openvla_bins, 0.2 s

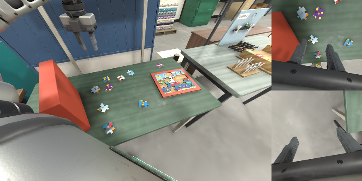R 462 80 231, 0 63 78, -27 -75 61, 88. L -215 -202 424, 0 63 78, 100 2 -1, 44. Base. Head 24 51. Camera 549, 0 -63 -78

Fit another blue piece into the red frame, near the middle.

128 128 128 128 128 128 204 128 128 128 128 128 128 102 141 129 154 128 128
